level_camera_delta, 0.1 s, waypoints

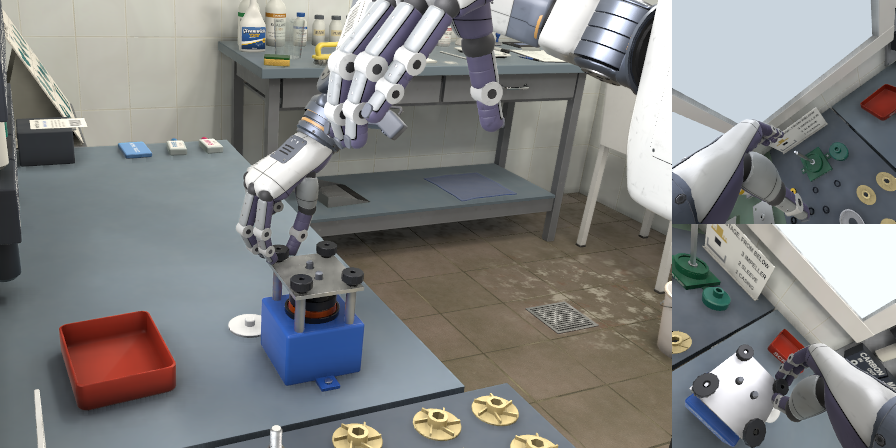R -45 365 800, -1 100 1, -82 0 -57, 18, tips 15 32 124, 24 64 126, 5 64 125, -10 43 56, -22 42 51. L 64 115 475, 0 100 0, 92 0 40, 96, tips 15 12 123, 21 -106 124, 4 -106 125, -13 -107 122, -28 -104 102. Base. Camera 505, 2 38 92, 100 -6 0

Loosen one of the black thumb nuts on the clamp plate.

R499500501499514499504t500497500i500503500m500503500r500499500l501500500 L500499500 B500500500
